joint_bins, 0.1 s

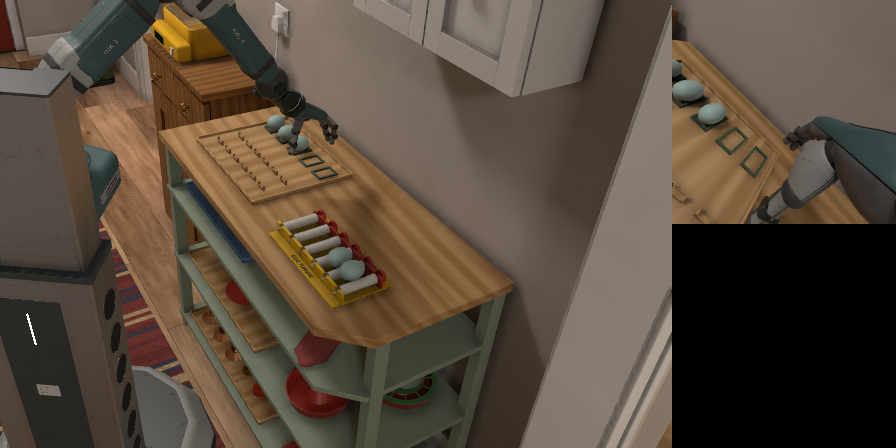R joints 51 43 101 -4 1, 459 -475 119, 4 -3 -100, 61 -79 5, 96, tips 15 -10 124, 21 103 125, 4 103 125. Torso joints 633. Base. Camera -1063 -580 976, 81 1 -59, 6 -100 6

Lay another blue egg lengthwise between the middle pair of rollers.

121 134 116 135 138 253 128 128 128 128 128 128 128 128 128 128 128 128 128
